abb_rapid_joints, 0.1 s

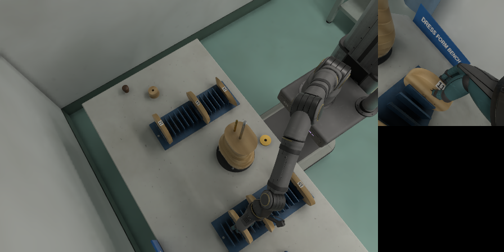R joints -15 59 22 63 121 -37 -117, 631 256 109, 0 0 -100, 100 -1 0, 13, tips 13 28 104, 17 53 105, 3 53 105. Torso joints 484. Base. Camera 767 233 1302, -15 -33 -93, -84 54 -6
MoveAbsJ [-15.5,58.6,21.9,62.9,121.2,-37.4,-116.5], vmax, fine, tool0;
g_MoveTo 13.0;
Set_thumb [12.8,27.5,104.1];
Set_index [17.4,52.9,104.9];
Set_middle [3.0,53.2,105.3];
Set_torso [484.1];
Set_base [0.0,0.0,0.0];

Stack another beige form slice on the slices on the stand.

MoveAbsJ [-15.2,57.9,22.3,63.1,121.5,-37.9,-116.9], vmax, fine, tool0;
g_MoveTo 0.0;
Set_thumb [14.8,44.3,98.3];
Set_index [17.0,42.4,101.5];
Set_middle [3.3,47.2,103.2];
Set_base [-0.1,0.0,0.0];
